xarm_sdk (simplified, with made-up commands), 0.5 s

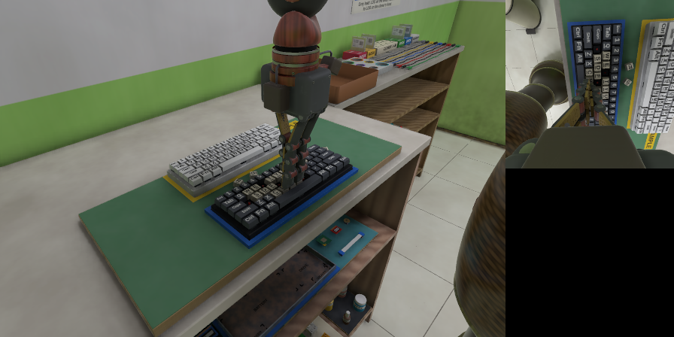R 380 320 72, 0 0 -100, 98 17 0, 0. Camera 45 595 364, 72 -43 -54, -53 -85 -3
arm.set_servo_cartesian([379.9, 319.7, 71.8, -180.0, 0.0, 100.0])
arm.set_gripper_position(0)

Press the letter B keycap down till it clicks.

arm.set_servo_cartesian([378.2, 318.6, 50.9, -179.9, 0.0, 100.0])
